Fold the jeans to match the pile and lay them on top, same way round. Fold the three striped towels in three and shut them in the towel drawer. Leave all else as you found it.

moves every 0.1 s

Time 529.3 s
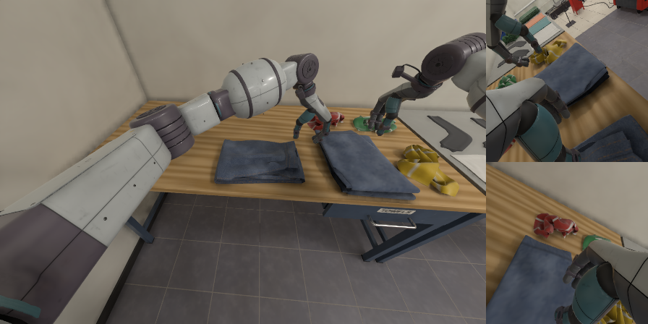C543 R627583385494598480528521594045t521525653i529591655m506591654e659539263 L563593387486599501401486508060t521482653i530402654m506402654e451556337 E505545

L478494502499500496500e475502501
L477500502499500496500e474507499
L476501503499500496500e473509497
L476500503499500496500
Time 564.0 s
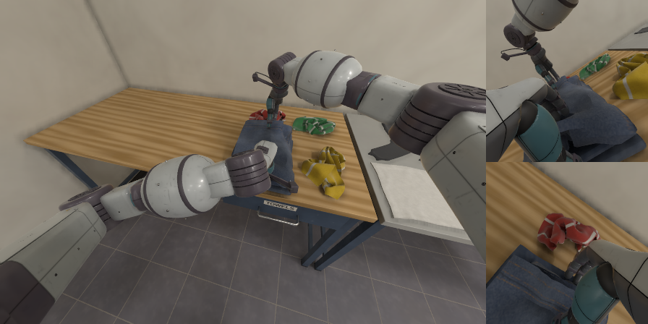C543 R532603426491594467525534591071t521512654i530603654m506603654e594538322 L520603352509594533475534409076t521490653i530394655m506394655e399600308 E505545

R500500501
hold
R501499501
L500500499
L500500499500500499500
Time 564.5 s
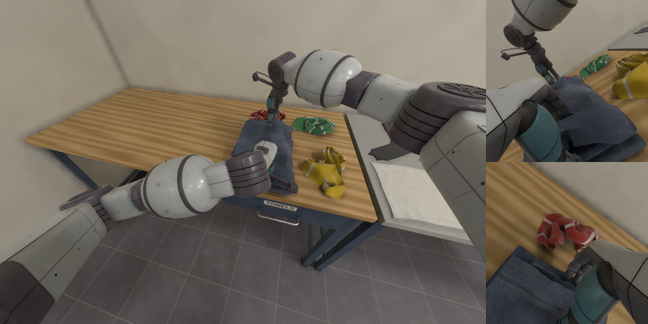C543 R533603426492594467525534591071t521512654i530603654m506603654e593538322 L520603352509594533475534409076t521490653i530394655m506394655e399600308 E505545

hold
hold
R501501504502500500500 L499501497499500501500
R502501509503500500500 L497501493497500501500
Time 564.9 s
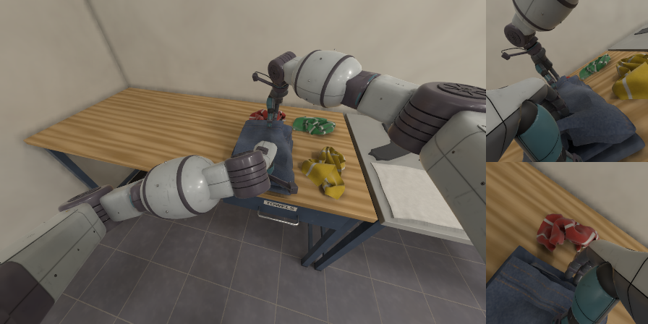C543 R533603426492594467525534591071t521512654i530603654m506603654e594538322 L520603351509594533476534409076t521490653i530394655m506394655e399600307 E505545

R503501513504500499500 L496500488496500502500
R504500517506499499500 L495500484495500502500
R504499518507499499500 L495500482494500502500e502498502
R505498518507500498500 L495500481493500502500e502498503
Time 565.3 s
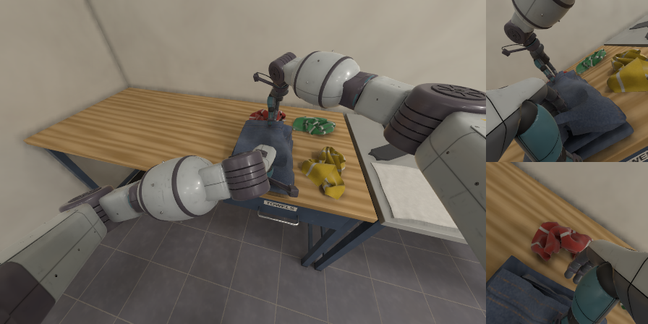C543 R534603433493596474525527593071t521512654i530603654m506603654e592539323 L518603346507596527475528407076t521490653i530394654m506394655e399601307 E505545

R505497517507500498500 L495499481493500502500e503499502
R505496515506500498500 L495497482493500502500m500501500
R505493512505500499500 L494494487
R504490508 L493491491498500501500
